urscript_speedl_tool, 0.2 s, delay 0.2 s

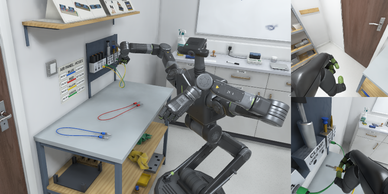R -189 567 1958, -43 89 17, 37 0 93, 2, tips 18 34 106, 18 57 108, 7 45 62, -11 43 56, -22 42 51. L 102 509 972, -37 88 31, 65 0 76, 13, tips 17 -27 106, 17 -67 107, 6 -44 74, -10 -40 66, -22 -39 59. Base. Camera 792, 2 39 92, 100 -4 0

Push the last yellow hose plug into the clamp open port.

speedl(in_tool([0.029, -0.002, 0.024, -0.05, 0.00, 0.04]), a=5) # right
rq_move(255) # right
set_thumb([0.000, 0.000, 0.000]) # right
set_index([0.000, 0.000, 0.000]) # right
set_middle([0.000, 0.000, 0.000]) # right
set_ring([0.000, 0.000, 0.000]) # right
set_little([0.000, 0.000, 0.000]) # right
speedl(in_tool([0.000, 0.000, 0.000, 0.00, 0.00, 0.00]), a=5) # left
rq_move(220) # left
set_thumb([0.000, 0.000, 0.000]) # left
set_index([0.000, 0.000, 0.000]) # left
set_middle([0.000, 0.000, 0.000]) # left
set_ring([0.000, 0.000, 0.000]) # left
set_little([0.000, 0.000, 0.000]) # left
set_base([0.000, 0.000, 0.00])
